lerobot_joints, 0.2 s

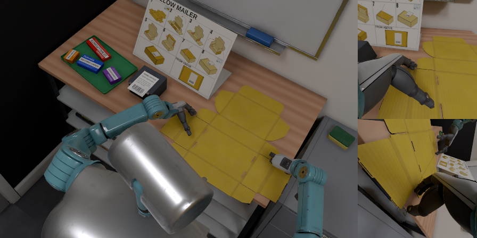R joints 52 32 -38 74 68 -57 -84, 641 -220 780, 53 -10 -84, 6 99 -8, 44, tips 15 17 124, 21 75 125, 4 77 125. L joints 38 32 -33 96 36 -60 73, 593 165 792, 10 -64 -76, -90 -39 21, 96, tips 15 12 123, 21 -106 124, 5 -106 125. Torso joints 242. Base. Camera -116 -184 1991, 48 28 -83, 55 -83 4
{"right_j1.pos": 51.7, "right_j2.pos": 31.9, "right_j3.pos": -38.1, "right_j4.pos": 74.2, "right_j5.pos": 68.5, "right_j6.pos": -56.7, "right_j7.pos": -83.5, "right_grip.pos": 46, "right_thumb_x.pos": 15.2, "right_thumb_y.pos": 17.1, "right_thumb_z.pos": 124.2, "right_index_x.pos": 20.8, "right_index_y.pos": 75.2, "right_index_z.pos": 125.1, "right_middle_x.pos": 4.2, "right_middle_y.pos": 77.3, "right_middle_z.pos": 125.4, "left_j1.pos": 38.2, "left_j2.pos": 32.3, "left_j3.pos": -33.1, "left_j4.pos": 95.9, "left_j5.pos": 35.7, "left_j6.pos": -59.7, "left_j7.pos": 72.9, "left_grip.pos": 100, "left_thumb_x.pos": 15.2, "left_thumb_y.pos": 12.0, "left_thumb_z.pos": 123.1, "left_index_x.pos": 21.2, "left_index_y.pos": -105.7, "left_index_z.pos": 124.2, "left_middle_x.pos": 5.3, "left_middle_y.pos": -106.3, "left_middle_z.pos": 125.4, "t1.pos": 242.2, "forward.pos": 0.0, "left.pos": 0.0, "turn_left.pos": 0.0}

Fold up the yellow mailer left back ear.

{"right_j1.pos": 51.8, "right_j2.pos": 31.7, "right_j3.pos": -38.3, "right_j4.pos": 73.9, "right_j5.pos": 68.3, "right_j6.pos": -56.9, "right_j7.pos": -83.5, "right_grip.pos": 49, "right_thumb_x.pos": 15.4, "right_thumb_y.pos": 16.9, "right_thumb_z.pos": 124.2, "right_index_x.pos": 21.8, "right_index_y.pos": 80.2, "right_index_z.pos": 126.1, "right_middle_x.pos": 4.1, "right_middle_y.pos": 77.5, "right_middle_z.pos": 125.4, "left_j1.pos": 38.3, "left_j2.pos": 32.3, "left_j3.pos": -33.2, "left_j4.pos": 95.5, "left_j5.pos": 36.3, "left_j6.pos": -60.2, "left_j7.pos": 72.9, "left_grip.pos": 100, "left_thumb_x.pos": 15.2, "left_thumb_y.pos": 12.0, "left_thumb_z.pos": 123.1, "left_index_x.pos": 21.2, "left_index_y.pos": -105.7, "left_index_z.pos": 124.2, "left_middle_x.pos": 1.6, "left_middle_y.pos": -104.6, "left_middle_z.pos": 125.3, "t1.pos": 241.9, "forward.pos": 0.0, "left.pos": 0.0, "turn_left.pos": 0.0}
